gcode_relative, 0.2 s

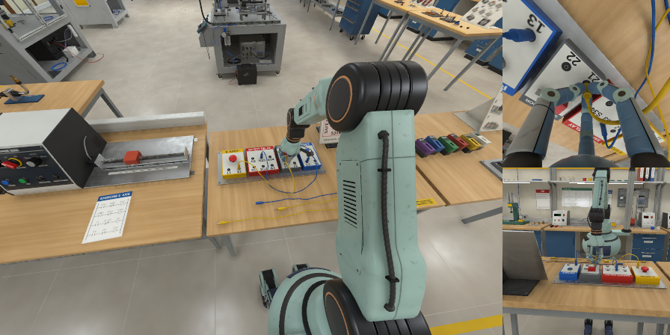R 519 -43 75, 1 0 -100, -24 97 -1, 7, tips 0 -10 147, 10 6 146, -10 7 147. Base. Camera 44 200 715, 58 -8 -81, -14 -99 0

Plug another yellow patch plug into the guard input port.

G91 G1 X0.3 Y-0.1 Z-4.8 A0.0 B0.0 C0.0 S14.7
M100 (thumb) 0.0 3.2 -2.6
M100 (index) -3.7 -1.5 -4.2
M100 (middle) 3.9 -2.2 -4.2
